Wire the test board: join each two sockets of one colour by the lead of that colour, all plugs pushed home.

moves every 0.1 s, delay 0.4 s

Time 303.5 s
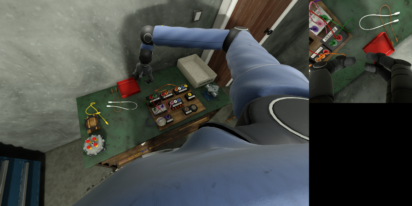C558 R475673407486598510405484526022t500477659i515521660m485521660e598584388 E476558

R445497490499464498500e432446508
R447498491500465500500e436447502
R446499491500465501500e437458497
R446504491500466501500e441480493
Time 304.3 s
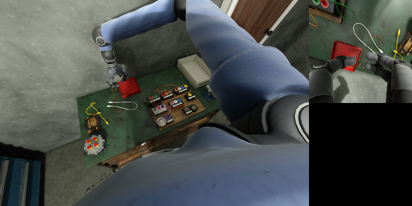C558 R431675400501600500429500430022t500477659i515521660m485521660e535550399 E476558

R467548493501474501500e459536485
R475551494501477501500e467534484
R481547496501482501500
R486543495501489501500
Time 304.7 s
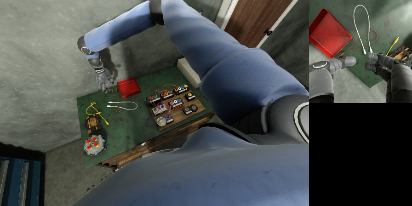C558 R410686397501600499470499405022t500477659i515521660m485521660e510552394 E476558

R490531496
R495517497
R499506498501500501500
hold
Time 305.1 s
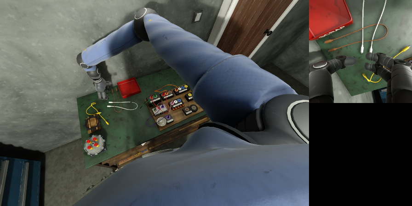C558 R399708395501600499501499400022t500477659i515521660m485521660e494565386 E476558

hold
hold
hold
hold
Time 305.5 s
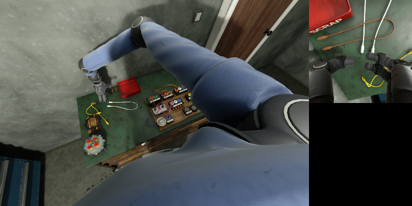C558 R397715395500600500503500400022t500477659i515521660m485521660e490572384 E476558

hold
R500499499
hold
R500499499
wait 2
R507508498497501500500
R515517497494502500500
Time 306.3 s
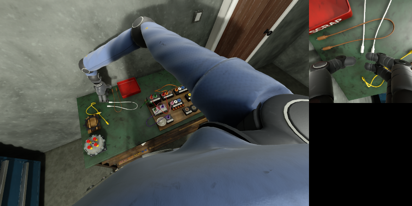C558 R397715395500600500503500400022t500477659i515521660m485521660e491572384 E476558

R518525497493502500500
R516528498494501500500
R510526497
R502519499
R499513498500500500500
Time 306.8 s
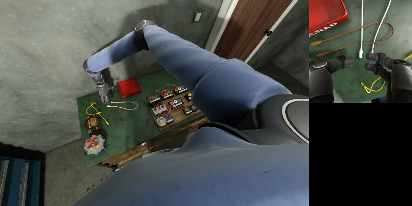C558 R401720394500600494501494400022t500477659i515521660m485521660e493575385 E476558

R499508498
R500504498
hold
hold
